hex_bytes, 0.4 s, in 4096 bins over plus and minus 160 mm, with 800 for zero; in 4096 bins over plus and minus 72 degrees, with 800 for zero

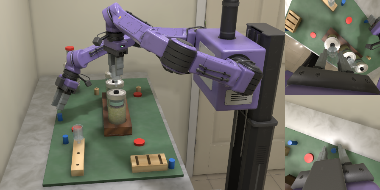R -349 650 1362, -40 87 -30, -61 0 80, 37. L -98 469 1295, 0 100 0, -60 0 80, 35. Base. Camera 735, 0 40 92, 100 -1 0

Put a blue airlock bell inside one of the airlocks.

78C7FE88A8008008009AC7FE7FC8C3800800800FFF800800800
